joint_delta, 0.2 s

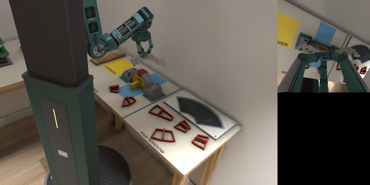R joints 39 1 119 38 -105 96, 380 -168 190, 16 -21 -96, -59 -81 7, 1, tips 0 -7 149, 6 3 150, -11 6 153. Torso joints 783. Base. Camera -688 -501 759, 76 25 -60, 35 -93 6

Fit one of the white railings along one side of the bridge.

R563540434554513612520t500516490i475486479m532482475 B500500500
